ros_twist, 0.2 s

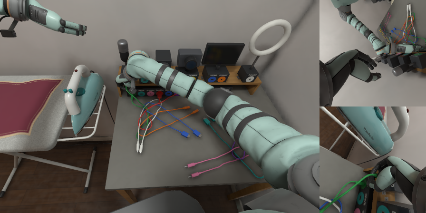R 622 -59 103, 11 -18 -98, 66 75 -6, 0, tips 15 33 90, 17 42 91, 5 37 56. L 637 47 380, 53 -66 -53, 78 63 0, 20, tips 13 -23 105, 18 -55 105, 4 -56 105. Base. Head -19 46. Camera 122 -26 606, 57 -22 -79, -32 -95 3

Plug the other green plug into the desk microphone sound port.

right_twist: {linear: {x: -0.001, y: 0.003, z: -0.013}, angular: {x: 0.04, y: 0.12, z: -0.37}}
right_gripper: {position: 0.000}
right_thumb: {thumb_x: 0.000, thumb_y: 0.000, thumb_z: 0.000}
right_index: {index_x: 0.000, index_y: 0.000, index_z: 0.000}
right_middle: {middle_x: 0.000, middle_y: 0.000, middle_z: 0.000}
left_twist: {linear: {x: 0.000, y: 0.000, z: 0.000}, angular: {x: 0.00, y: 0.00, z: 0.00}}
left_gripper: {position: 0.020}
left_thumb: {thumb_x: 0.000, thumb_y: 0.000, thumb_z: 0.000}
left_index: {index_x: 0.000, index_y: 0.000, index_z: 0.000}
left_middle: {middle_x: 0.000, middle_y: 0.000, middle_z: 0.000}
cmd_vel: {linear: {x: 0.000, y: 0.000}, angular: {z: 0.00}}
head: {pan: 0.00, tilt: 0.00}
